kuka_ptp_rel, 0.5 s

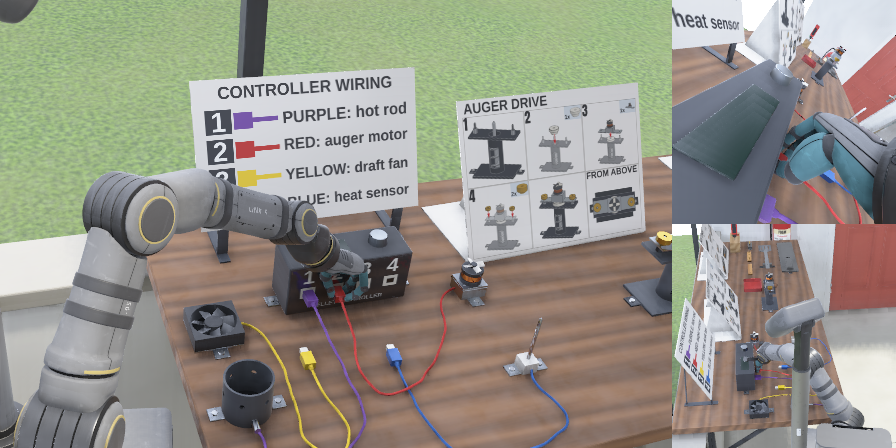R joints -71 31 -29 95 -11 22 58, 449 382 53, -1 20 -98, 100 9 1, 12, tips 12 26 104, 17 50 106, 1 51 105. Torso joints 524. Base. Camera 166 -710 976, 19 80 -57, 98 -15 11

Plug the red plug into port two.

PTP_REL {A1 0.47, A2 -0.14, A3 0.50, A4 -0.06, A5 0.46, A6 0.07, A7 -0.28}
GRIP(0.5)
SET_thumb({thumb_x -10.2, thumb_y -36.7, thumb_z 20.8})
SET_index({index_x -0.1, index_y 26.8, index_z 14.1})
SET_middle({middle_x -3.6, middle_y 14.6, middle_z 7.4})
